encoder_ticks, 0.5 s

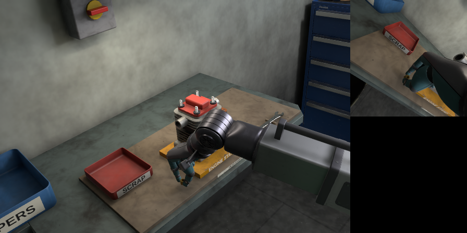R joints -31 100 112 -11 -65 19, 653 344 37, 0 0 -100, 97 24 0, 0, tips 15 38 122, 16 62 122, 7 33 72, -8 30 66, -17 31 58. Torso joints 494. Base. Camera 30 644 658, 77 -37 -52, -49 -86 -11
1694,3187,112,1920,1312,2260,0,15,38,122,16,62,122,7,33,72,-8,30,66,-17,31,58,494,0,0,2048

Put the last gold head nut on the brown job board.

1693,3174,111,1915,1324,2266,0,16,36,122,16,64,122,7,33,71,-8,30,64,-17,31,57,494,0,0,2048
